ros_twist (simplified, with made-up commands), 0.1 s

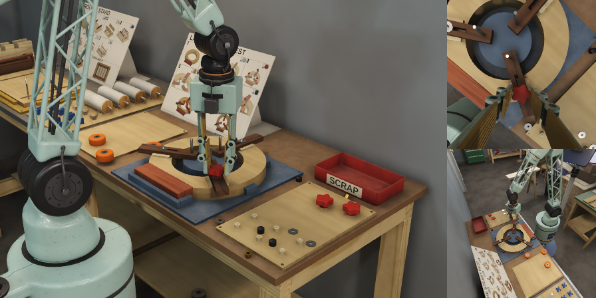R -53 -422 89, 0 0 -100, -83 -56 0, 44. Camera -1154 538 827, 67 -60 -43, -67 -74 -1

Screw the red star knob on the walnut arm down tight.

twist: {linear: {x: 0.005, y: 0.009, z: 0.000}, angular: {x: 0.01, y: 0.00, z: -1.49}}
gripper: {position: 0.033}
